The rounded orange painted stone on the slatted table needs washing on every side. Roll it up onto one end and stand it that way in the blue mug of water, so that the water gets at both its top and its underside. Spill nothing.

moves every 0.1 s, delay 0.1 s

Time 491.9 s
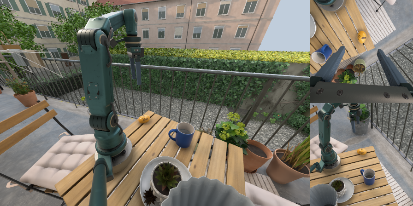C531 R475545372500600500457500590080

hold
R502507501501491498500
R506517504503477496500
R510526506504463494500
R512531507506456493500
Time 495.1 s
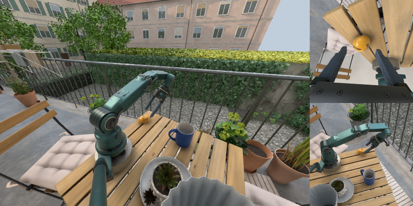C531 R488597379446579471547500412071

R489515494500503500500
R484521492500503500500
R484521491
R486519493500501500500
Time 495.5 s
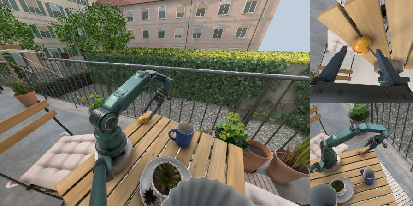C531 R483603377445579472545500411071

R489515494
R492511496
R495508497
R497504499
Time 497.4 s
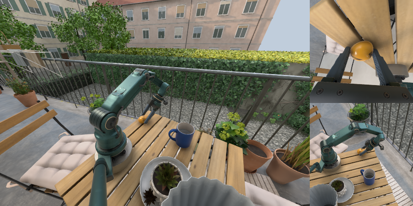C531 R479608375445579473544500410054

R520474500503515492500
R531475499505525485500
R537481497504532479500
R538485495502534477500
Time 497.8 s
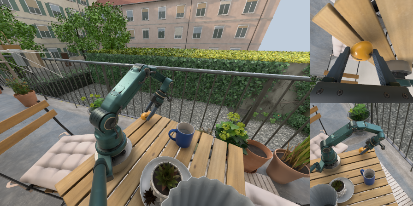C531 R487600375450586487524500403054

R535490494498534477500
R534492492495534477500
R532494490492535478500
R531495489490535479500
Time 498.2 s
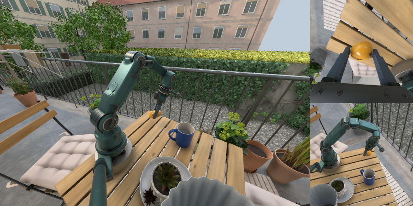C531 R500596373475597501481496402054

R530496488488535480500
R528496487487535481500
R527497486485535483500
R525498485484535484500
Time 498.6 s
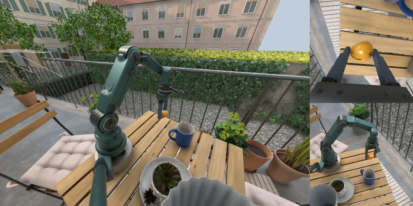C531 R509595369496600494445493417054

R524499483482535486500
R523499482481536486500
R522500480480536488500
R521501479479535489500
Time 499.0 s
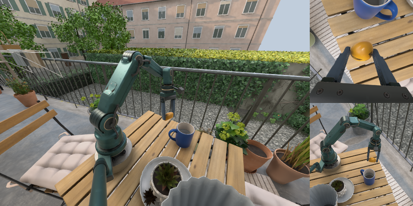C531 R519595362506595468411491455054

R519502478479532491500
R516503479480527492500
R510502485486517494500
R505501493493508497500
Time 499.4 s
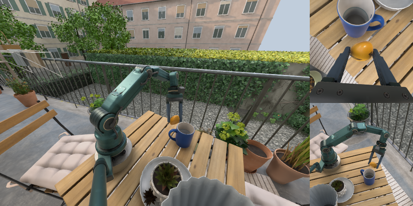C531 R526596354499583444400495493054

hold
hold
hold
R501507497
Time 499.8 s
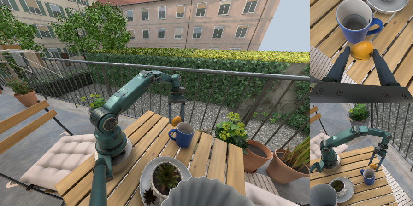C531 R526596353499581441400496497054

R502513493
R503515491
R503513491
R503509493
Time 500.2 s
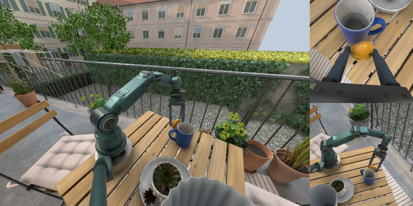C531 R527600351499581441400496497054

R502506495
R501503497
R500501498500500500510
R500500499500500500504
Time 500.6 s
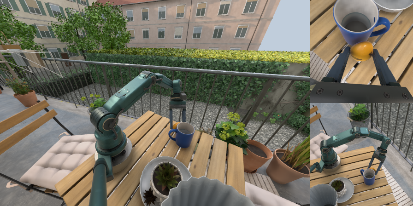C531 R528603349499581441400496497055

R500500500501499500500
R501499501508495500500
R500498501516490500500
R500496500522487499500
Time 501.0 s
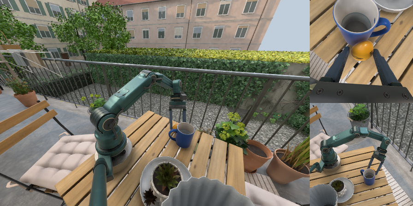C531 R528602349501584446400496493058

R499496500524485499500
R499496500526484499500
R498496500528482499500
R498495500530481499500
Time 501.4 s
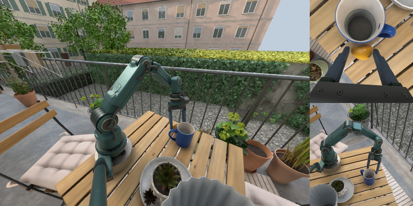C531 R528601349509596475403502474058

R499495500528477499500
R500499501519466501500
R500503502508458500500
R499504503502460500500
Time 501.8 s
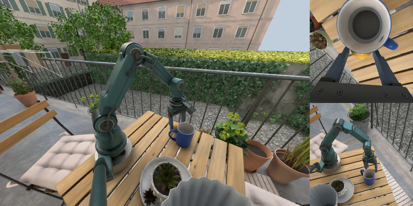C531 R527600350511599509416514447058

R499502502500470500495
R500500501500483500500
R500500501499493500460
R500500501499498500460
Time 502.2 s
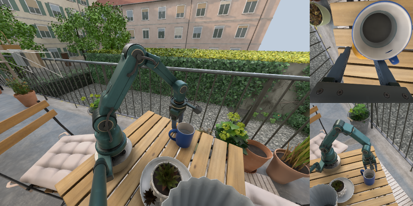C531 R527601350508599513439515422046

R500500501500500500490
R500500500500500500490
R499499501499503501490
R497496504496512504500
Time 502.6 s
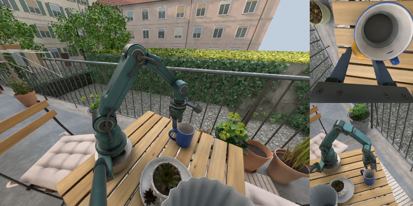C531 R527601350508599512439515422046

R495493508492521507500
R494491508489529510500
R492491507488533511500
R491493505487535511500
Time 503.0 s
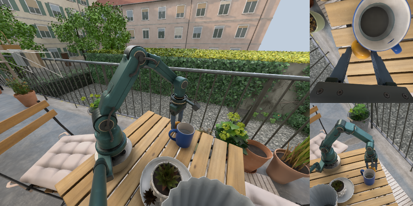C531 R525598353500600501420501440046

R490494504488532510500
R493496502492521506500
hold
hold
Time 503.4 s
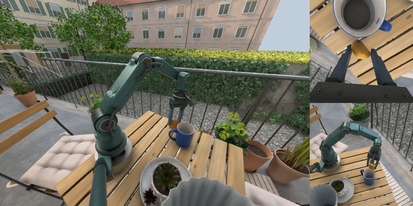C531 R522597354488599490406486470046

hold
R503503497501506500500
R506507495501512499500
R507508493501514498500
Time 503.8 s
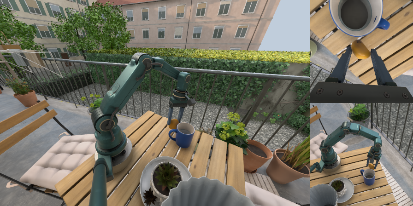C531 R523597354488599490405486473046

R505507494500512498500
R504505495
R503503496
hold
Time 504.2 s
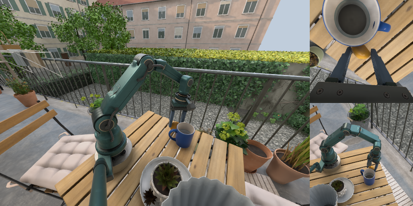C531 R525600352488599493402488487046

R501501499500500500510
R500501499499501500504
R500501499500500500500
R500497499508486498500
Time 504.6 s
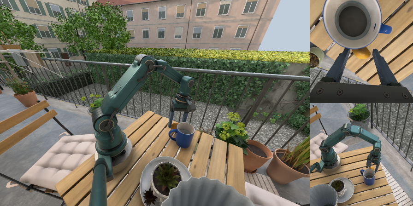C531 R525600351488599492402487488050

R501492498517469496497
R502491496523458495500
R504494495524455495500
R504497496521461495495
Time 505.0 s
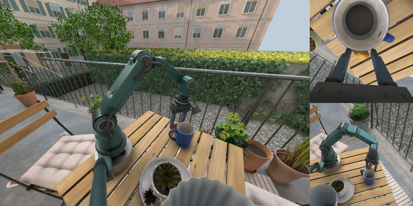C531 R525598350492599509412498453047

R502498499
R499499501504492499460
R499499501499499500460
R499501500499500501490
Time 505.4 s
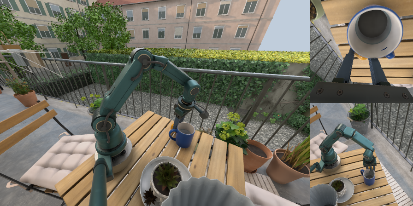C531 R526597350492597522428510432031

R499501500500500501490
R499497501499501500490
R498489502498502500500
R498477504496503500500
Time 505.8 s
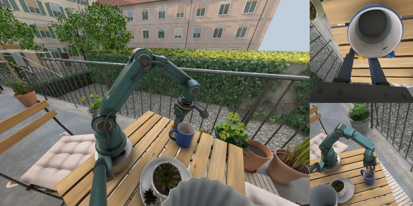C531 R526597350492598521427508432030

R499466504494506499500
R500458502490510498500
R502456498488512498500
R505457493488513498500
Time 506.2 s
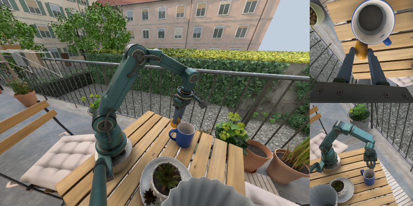C531 R526585351495599512422503438030

R507461486489512498500
R510467479491509499500
R511479476494505499500
R510490478
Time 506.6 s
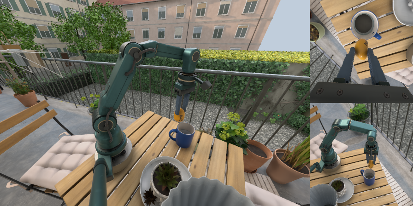C531 R528572345497600500414497449030

R506497486
hold
hold
hold
